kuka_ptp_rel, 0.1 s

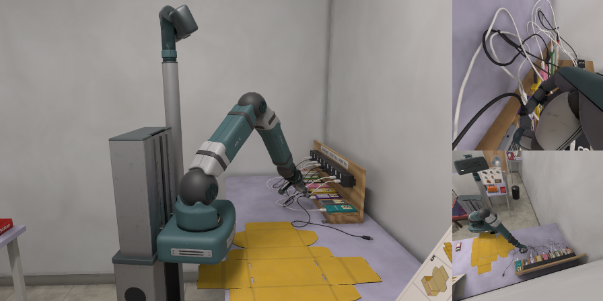R joints -56 44 101 -18 -58, 444 542 79, 67 9 -74, -16 99 -2, 0, tips 18 35 106, 19 56 108, 7 45 63. Torso joints 590. Base. Camera 264 -845 580, -14 97 -20, 99 14 -3

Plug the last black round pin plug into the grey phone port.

GRIP(0.4)
